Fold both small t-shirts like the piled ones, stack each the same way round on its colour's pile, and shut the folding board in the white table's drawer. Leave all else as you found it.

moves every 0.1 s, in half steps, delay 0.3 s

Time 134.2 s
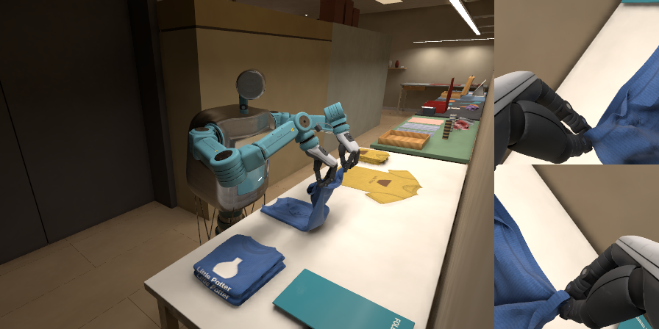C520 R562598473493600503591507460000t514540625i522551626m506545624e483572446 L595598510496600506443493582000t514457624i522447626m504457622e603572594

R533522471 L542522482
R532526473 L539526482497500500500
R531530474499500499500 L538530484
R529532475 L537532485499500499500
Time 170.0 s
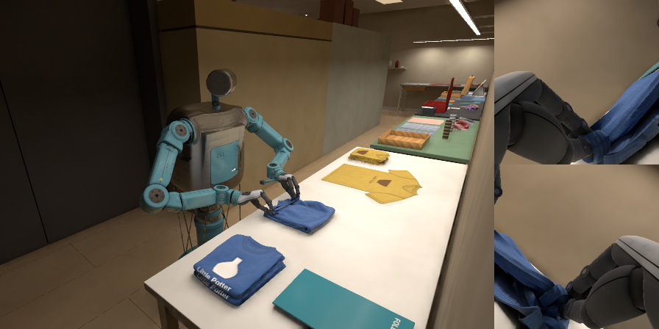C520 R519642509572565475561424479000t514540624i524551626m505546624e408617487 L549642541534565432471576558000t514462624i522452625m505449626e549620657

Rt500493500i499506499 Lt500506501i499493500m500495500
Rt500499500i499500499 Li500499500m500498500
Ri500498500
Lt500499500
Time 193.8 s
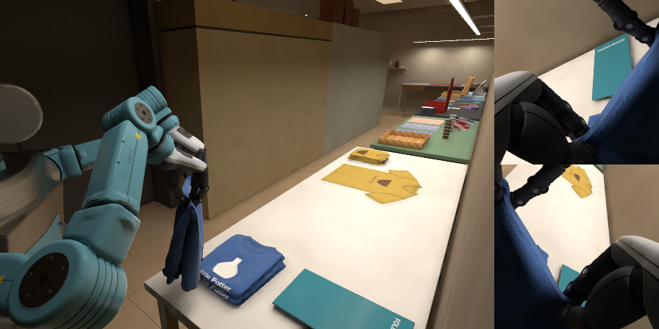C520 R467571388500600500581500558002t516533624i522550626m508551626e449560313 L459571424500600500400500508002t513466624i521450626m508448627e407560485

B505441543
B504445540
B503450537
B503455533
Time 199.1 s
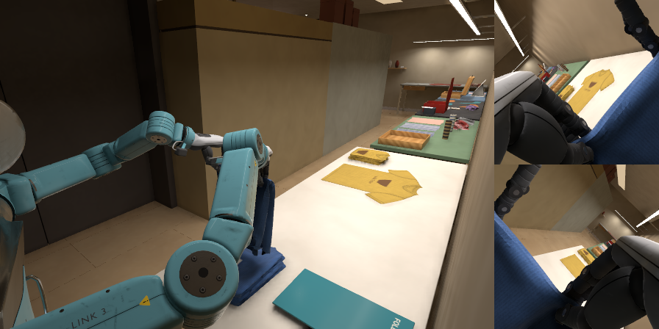C520 R508573430514591538533459585002t516534624i522550626m508550626e479568326 L479573453534591522423541450002t510467624i521451625m503448628e383569457

R538512542515500493500e472492534 L533512543508500486500
R533510538514500494500e470482535 L529512539508500489500
R532506531514500494500e465480539 L525510532508500489500
R524502524511500494500 L519506524507500490500
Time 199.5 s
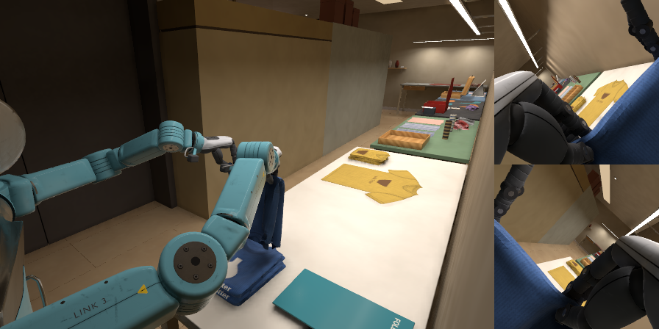C520 R515576440518586548530449580002t516534624i522550626m508550626e473568334 L487575463543586528428552453002t510467624i521451625m503448628e383574457

R519502515507502496500 L514506517504500493500
L507502510
hold
R503498500
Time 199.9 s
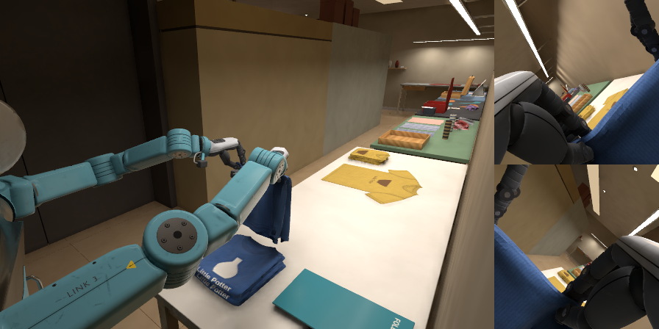C520 R520577446521581554529442576002t516534624i522550626m508551626e465563342 L492577469549581532432558456002t510467624i521451625m503448628e383576457

hold
hold
hold
hold
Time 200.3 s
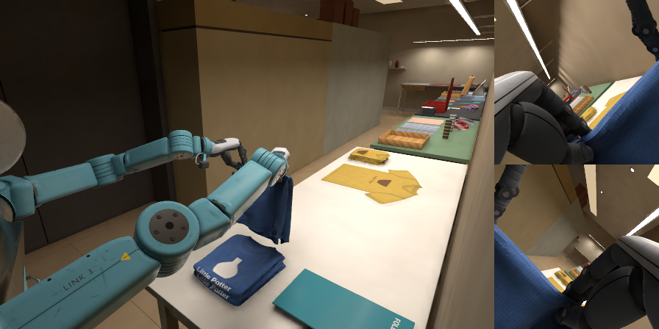C520 R520577446521581555529441576002t516534624i522550626m508551626e463562344 L492577469549581532432558456002t510467624i521451625m503448628e383576456

hold
hold
hold
hold
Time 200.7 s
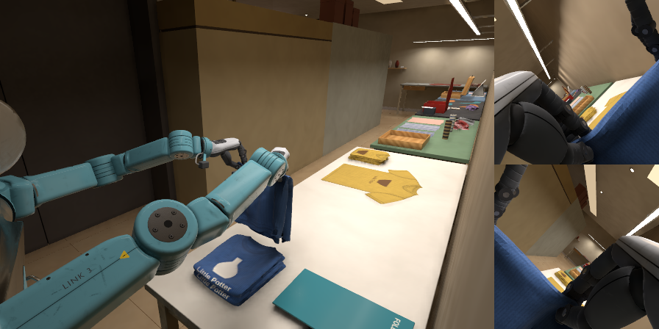C520 R521577446521581555529441576002t516534624i522550626m508551626e463562344 L492577469549581532432559456002t510467624i521451625m503448628e383576456

hold
hold
hold
hold
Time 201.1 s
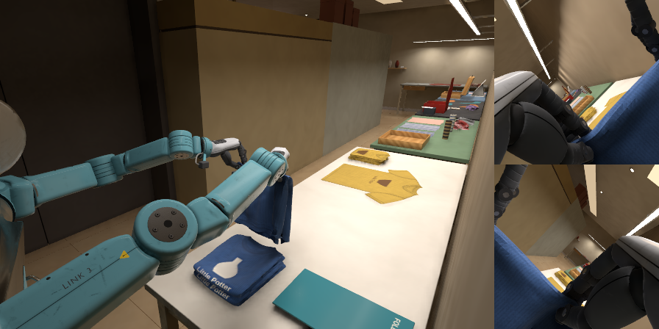C520 R521577446521581555529441576002t516534624i522550626m508551626e463562344 L492577469549581532432559456002t510467624i521451625m503448628e383576456

hold
hold
hold
hold
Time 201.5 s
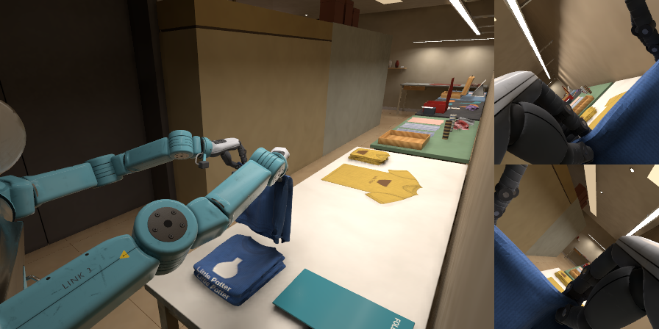C520 R521577446521581555529441576002t516534624i522550626m508551626e463562344 L492577469549581532432559456002t510467624i521451625m503448628e383576456

hold
R503504497e512512487 L500504500
R503512497e521520481 L500512500
R501522496e528524477 L499522499
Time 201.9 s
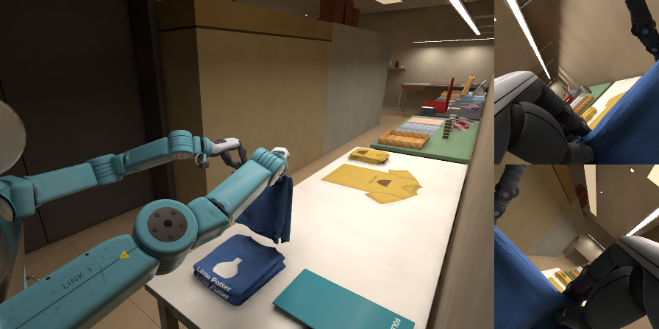C520 R521577446521581555529441576002t516534624i522550626m508551626e463562344 L492577469549581532432559456002t510467624i521451625m503448628e383576456

R499528496e528526474 L497528497
R497536494e528528474 L496534496
R497542492e529530470 L494540494
R491540486e536530460 L490540487
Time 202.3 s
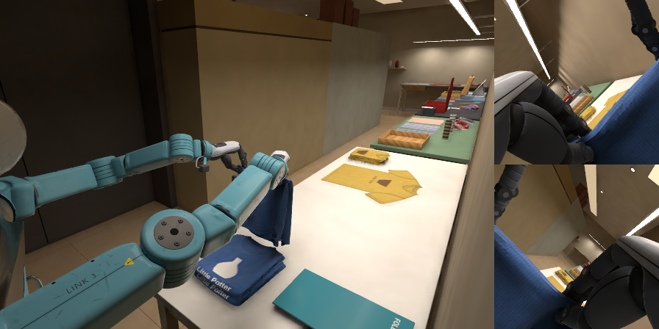C520 R520581446522581555529441576002t516534624i522550626m508551626e468566340 L492581469549581532432559456002t510467624i521451625m503448628e383579457

R485534478 L483534481
R478528471 L477526475
R475524468 L475522471
R475518465 L474514467e480506506
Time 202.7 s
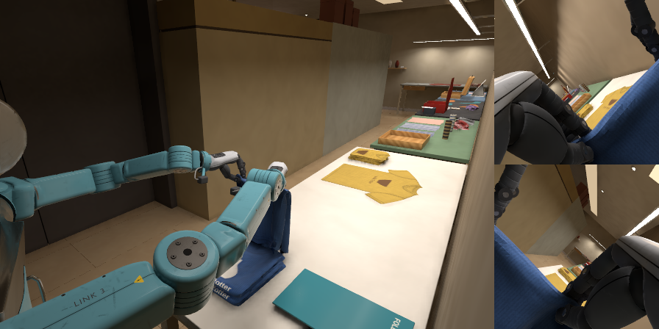C520 R519589443522581555529441576002t516534624i522550626m508551626e474572333 L490589466549581532432559456002t510467624i521451625m503448628e380583457

R474514464 L472512465
R472512462 L471510467
R474514464 L473512468
R475514465 L474514469
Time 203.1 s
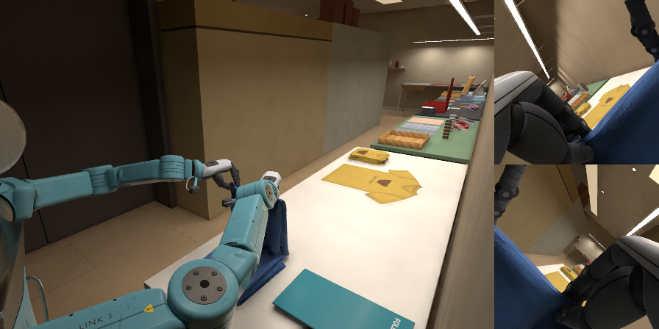C520 R513593437522581555529441575002t516534624i522550626m508551626e481577322 L484593460549581532432559456002t510467624i521451625m503448628e376585458

R475514465 L474514469
R474518464 L474516467
R475518465e511520460 L474518467
R477518466e508518463 L474518469
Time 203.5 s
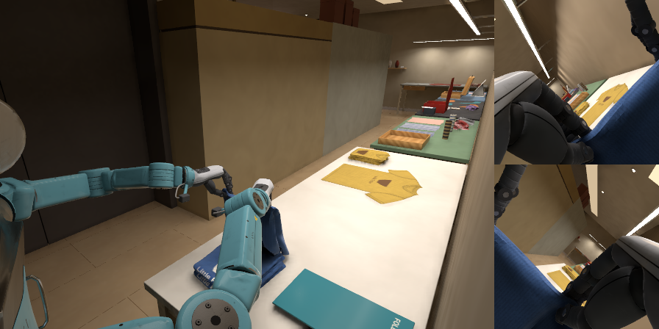C520 R507596430521581555529441576002t516534624i522550626m508551626e484582314 L479596453549581532432559456002t510467624i521451625m503448628e374588458

R477522466e506520465 L475520471
R475522468 L475522471
R477526466500500500500 L475524471e490506502
R477524469503500500500 L477524472501500499500e489510500
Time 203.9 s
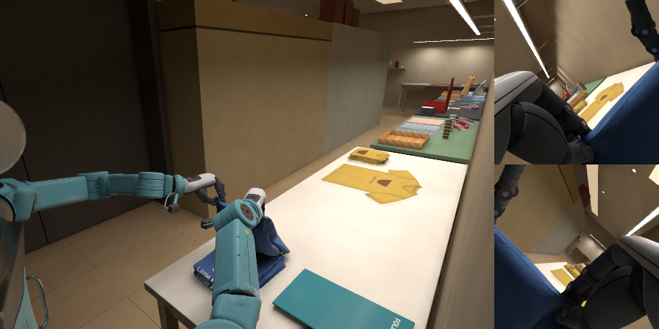C520 R502599423521581555529441575002t516534624i522550626m508550626e485587306 L473600446549581532432559456002t510467624i521451625m503448628e372590458

R478528468504500499500 L478524474504500496500e489518497
R480530469504500499500 L478530474503500494500
R480532472504500499500 L480530475501500496500
R481534473504500499500 L480532478503500497500
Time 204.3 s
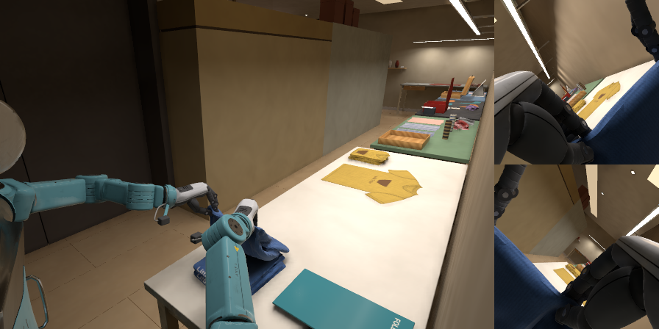C520 R497605417522580556528440574002t516534624i522550626m508550626e485593300 L468605440550580533433560457002t510466624i521451625m503448628e370593458

R481534473507500498500 L480534478504500496500
R483534475507500498500 L483534478504500493500
R484536476507500498500 L484536479504500493500
R485538478508500497500 L483538481506500494500
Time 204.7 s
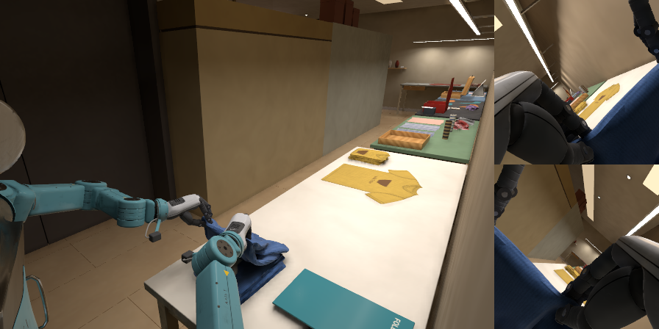C520 R493612412523577559528436572002t516534624i522550626m508551626e483601294 L464612435553577535435563458002t510466624i521451625m503448628e368599456

R484538479508500497500 L484538482506500494500e490520493
R487536482506500497500 L487534485503500494500
R490530485506500497500 L490530490503500494500
R493522487 L491524492
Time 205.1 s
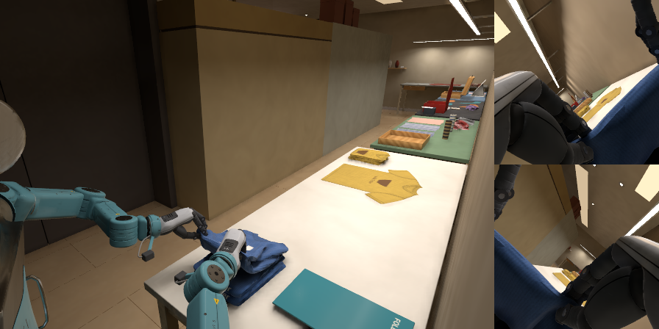C520 R490619408524573563526432569002t516534624i522550626m508551626e478611288 L461619431557573537438568460002t510466624i521451625m503448628e365604454

R496516490504500499500 L494516494503500497500
L497508497
hold
hold
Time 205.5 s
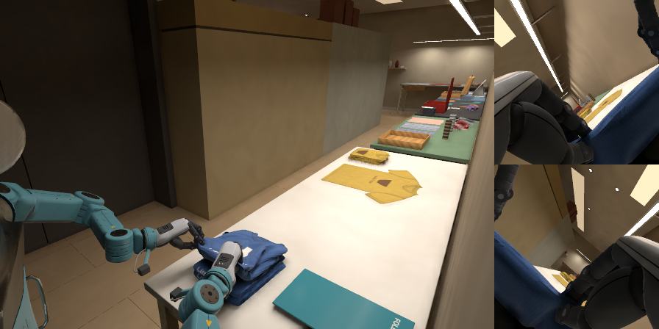C520 R488624405525571566525429566002t516534624i522550626m508551626e474616285 L459624429559571538441570461002t510466624i521451625m503448628e364608453

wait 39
R499504496 L499504499
R497508494503500500500 L497508497501500499500
R497512492 L494514494503500497500
R494518489504500499500 L494518492503502497500
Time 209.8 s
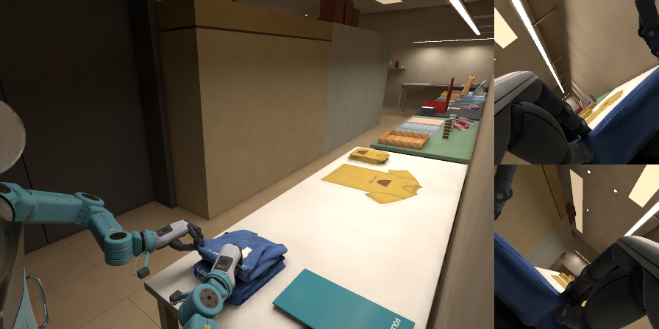C520 R488625405526571566525429566002t516534624i522550626m508551626e474617285 L459625428559571539441571461002t511466624i521451625m503448628e364608452

R494522486506500497500 L493522490503500494500
R493526487507500498500e474528483 L491526489504500493500
R494524489507500498500e474526486 L493526490506500494500
R494524492506500497500e474524489 L496524493
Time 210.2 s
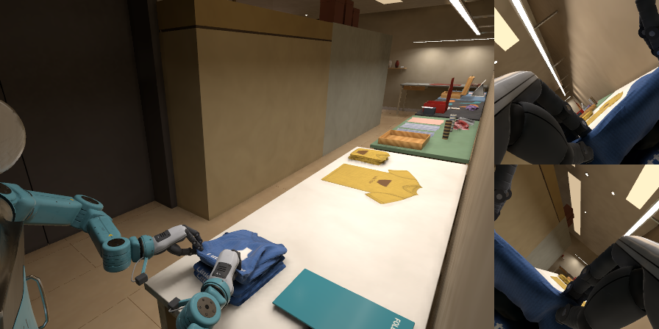C520 R487629403526568568524427564002t516534624i522550626m508551626e470621282 L458629426561568540443573463002t511466624i521451625m503448628e363611451

R497518494504502499500e479518493 L497518497503500497500
R499512496503500500500 L499514499
R500508497503500500500
hold
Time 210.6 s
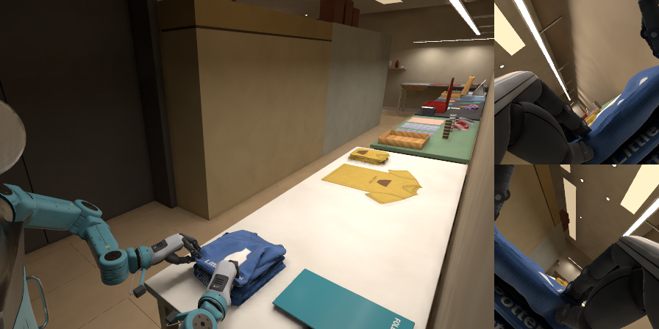C520 R485633402527565571523424561002t516534624i522550626m508551626e465626280 L457633425564565542445576465002t511466624i521451625m503448628e362614449

L499500501
hold
hold
Rt503531487i497479490m497488494 Lt508467486i497521489m502515491
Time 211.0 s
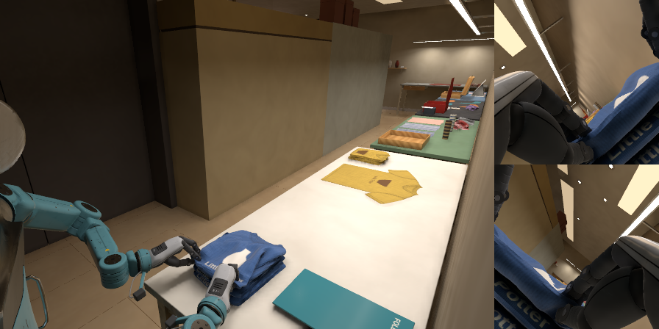C520 R485634401528564572523423560002t516534624i522550626m509550626e463627280 L457634424564565542446576465002t511466624i521451625m503448628e362614449

Rt501519493i498491495m496496496 Lt506479493i499507497m501505495
Rt499502499i499507500m496509500 Lt505497499i500492500m501491499
Rt499494500i500515500m496516500 Lt504507500i500485500m501487498
Rt499492501i501518501m498515500 Lt504509501i499486499m501487498
Rt499491501i500513499 Lt502510500i499487498
Rt500496501i500504499m499503500 Lt501504500i499495499m500497499
Rt500499500i500498499 Lt500501500i500499500
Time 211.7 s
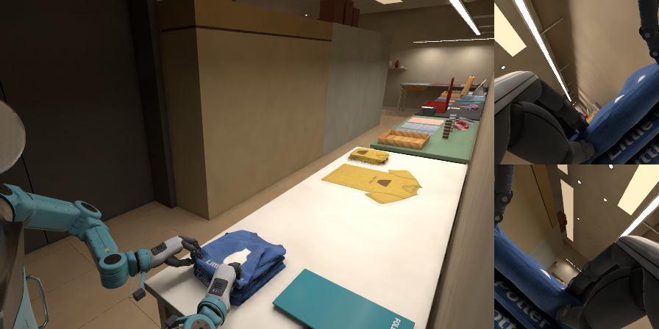C520 R485634401528564572523423560014t515532624i521561626m505562626e463627280 L456634425564565542446576465013t514467624i522440626m504438626e361614449

Ri500497500m500499500 Lt499498500i500497501m500499500
Rt500501500 Lt500494499i500499500m500501500
Lt500490498i500502499m500502499
Lt501488497i500506499m500504499
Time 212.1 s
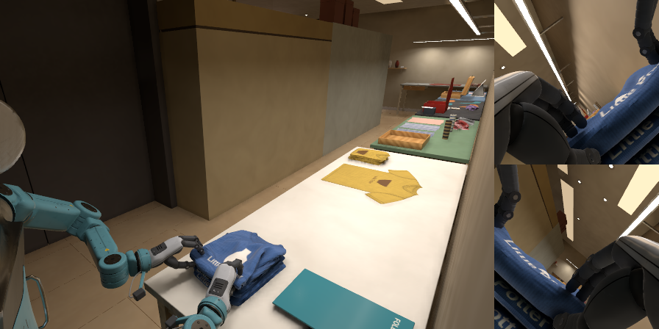C520 R485634401528564572523423560026t515527624i521567625m504567626e463627280 L456634425564565542446576465026t515473624i521432625m504433625e361614449

hold
Lt500496499
Lt500501501i500501500
R499500499 Lt499503502i500499501m500500501
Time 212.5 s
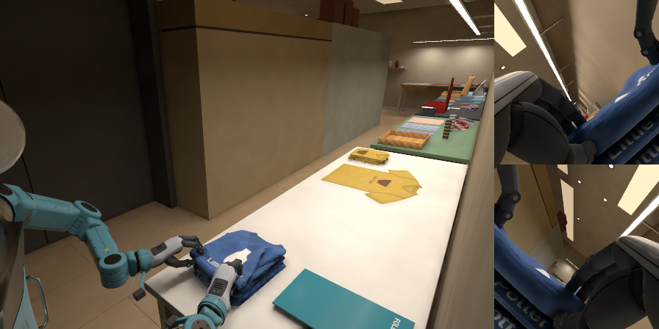C520 R485634401528564572523423560025t515527625i521566625m504567625e463627280 L456634425564565542446576465010t516461621i521436624m504436624e361614449

R497498494 L496500496t499504502i500498501
R494498489 L491500492
R490498482 L486498486m500501500
R485498475 L478496479
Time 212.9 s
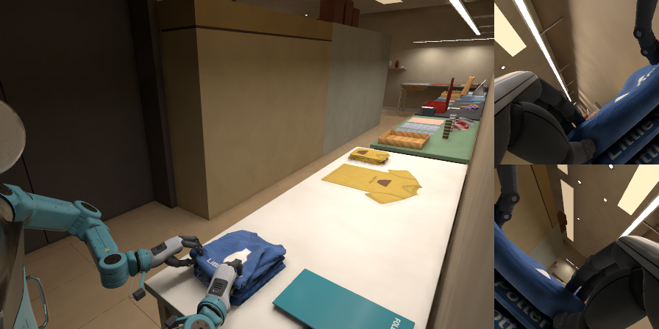C520 R485634401527564572523423560025t515527625i521566625m504567625e463627279 L456634424564565542446576465014t515464623i521435625m504436625e361614449

R480492466 L468494472t500501500e496506496
R481484462497500500500 L466486472499500501500e499502499
R490470473486500506500 L477472483492500511500t500507500m500497500
R500460486473500510500 L487462496483498523500
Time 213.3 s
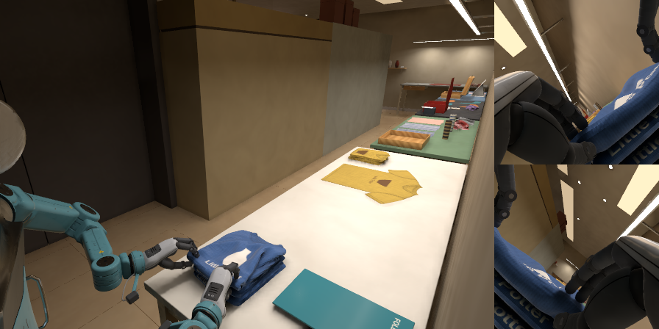C520 R482633396527564572523423560025t515527625i521566625m504567625e462628274 L451633420564565541446576465015t515465624i521434625m504437625e360616448

R510450496466500512500 L494448509479498530500
R514444500465500513500 L496442516481500531500
R519446507465498513500 L499446521481502531500e523446528
R523452511465498513500 L502452527481502531500
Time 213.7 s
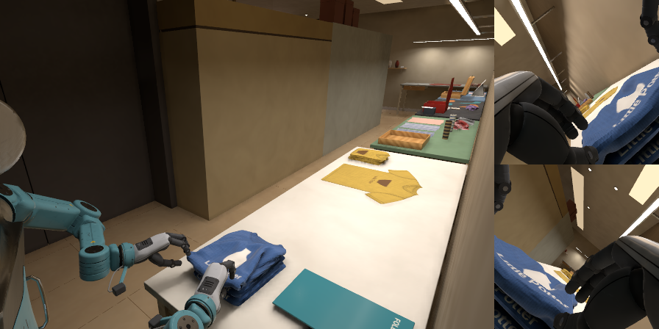C520 R481626391524576560528435571024t515527625i521566625m504567625e474614273 L448626419554577535436564457022t515472624i521434625m504434625e362612450

R527452515465498513500 L505452532481502531500
R529450519465498513500 L505452538479502533500
R530450521465498513500 L505452541479502533500
R533448521465498513500 L505450544479502530500
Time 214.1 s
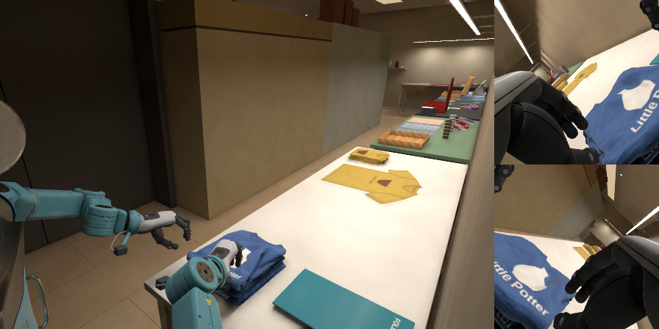C520 R486615392515591538532459585024t515527625i521566625m504567625e486596282 L447615424534591523423541451023t515472624i521434625m504434625e367601456

R533448521465498513500 L505450544479502530500
R532450522466498512500 L505452541479502530500
R529456519470498510500e491438567 L505458535482502527500
R524464515476498510500e488448555 L505466530486502523500
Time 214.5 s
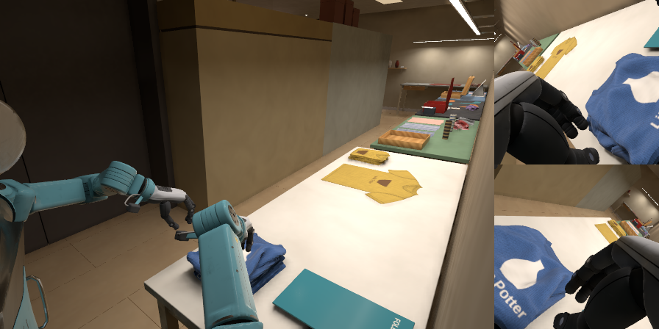C520 R493605396506599513534486593024t515527625i521566625m504567625e489580296 L448605433512599508416515448023t515472624i521434625m504434625e369590459

R517474511482500507500 L503474523490502516500e514468503
R511482508487500504500 L502482516495500511500e507470504
L500490508497500506500
L500498500499500501500
